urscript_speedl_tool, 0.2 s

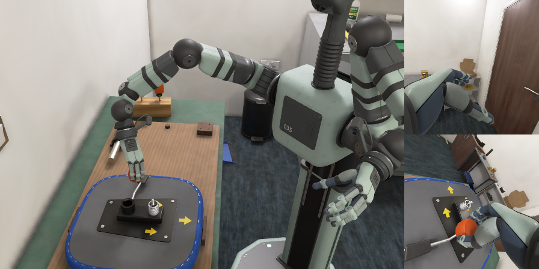R -192 808 930, -2 100 0, 38 0 -92, 37, tips 13 13 104, 18 61 105, 3 64 105, -11 59 102. L 242 523 532, -88 47 -7, 5 23 97, 81, tips 13 10 103, 18 -89 104, 3 -89 105, -11 -90 102. Base. Camera 992, 1 58 82, 100 -2 0

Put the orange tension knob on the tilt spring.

speedl(in_tool([0.020, 0.107, -0.022, 0.00, 0.00, -0.70]), a=5) # right
rq_move(185) # right
set_thumb([0.000, 0.000, 0.000]) # right
set_index([0.000, 0.000, 0.000]) # right
set_middle([0.000, 0.000, 0.000]) # right
set_ring([0.000, 0.000, 0.000]) # right
speedl(in_tool([0.000, 0.000, 0.000, 0.00, 0.00, 0.00]), a=5) # left
rq_move(0) # left
set_thumb([0.000, 0.000, 0.000]) # left
set_index([0.000, 0.000, 0.000]) # left
set_middle([0.000, 0.000, 0.000]) # left
set_ring([0.000, 0.000, 0.000]) # left
set_base([0.000, 0.000, 0.00])
